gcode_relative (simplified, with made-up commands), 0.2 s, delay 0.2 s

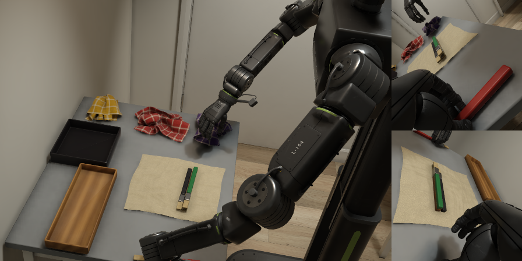R 351 -164 92, 0 0 -100, 64 77 0, 39, tips 12 13 104, 18 65 106, 3 65 105, -11 66 102, -23 67 92. L 414 299 15, 0 -5 -100, 4 100 -5, 12, tips 14 -24 105, 18 -49 105, 3 -48 105, -11 -45 103, -24 -45 91. Base. Camera 336 1093 1111, 5 -78 -63, -98 -15 11

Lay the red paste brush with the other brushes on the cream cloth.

T2 G91 G1 X0.1 Y0.1 Z6.8 A0.0 B0.0 C0.0 S0.2
T2 M100 (thumb) -2.1 0.0 0.4
